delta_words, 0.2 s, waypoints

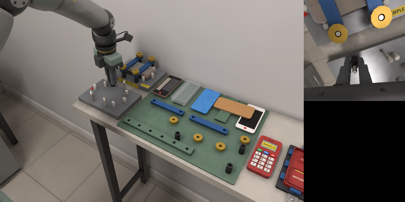R -166 545 745, 0 100 0, 65 0 -76, 14. Base. Camera 1439, -2 66 75, 100 4 0

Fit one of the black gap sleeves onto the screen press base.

R down 1 open 10 B500500500
